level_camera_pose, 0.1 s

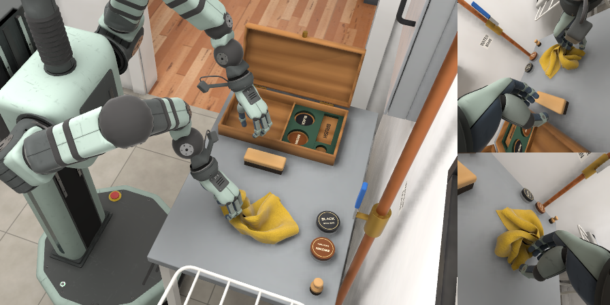R 2 1006 635, 0 100 -1, 80 -1 -60, 28, tips 13 19 104, 17 59 105, 3 60 105, -11 60 102. L 61 933 819, 1 100 1, -67 0 75, 32, tips 13 -18 104, 18 -61 105, 3 -62 105, -11 -64 102. Base. Camera 1049, 1 78 62, 100 -1 0
R501752409500600499580499440028t500500500i500500500m500500500r500500500 L515733455501600501433500575032t500500500i500500500m500500500r500500500 B500500500

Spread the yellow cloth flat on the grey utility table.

R501755409500600499580499440026t500502500m500498500 L515733455501600501433500575035t500503500i500499500m500499500
